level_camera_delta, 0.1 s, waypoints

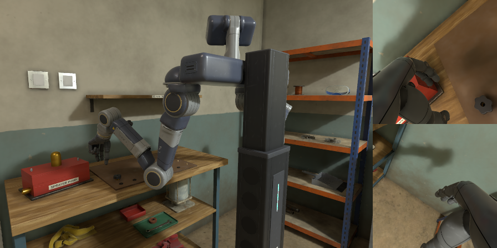R 532 285 1444, 0 100 0, -67 0 74, 96, tips 15 -12 123, 21 106 124, 4 106 125, -13 107 122, -28 104 102. L -378 291 955, -3 100 -1, 68 1 -73, 54, tips 15 -12 125, 24 -81 125, 6 -82 126, -10 -40 67, -21 -39 59. Base. Camera 398, 0 13 99, 100 0 0

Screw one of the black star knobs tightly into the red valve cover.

R499499500500500500500 L556546510501506497499t500500500i500500500l500500500 B500500500
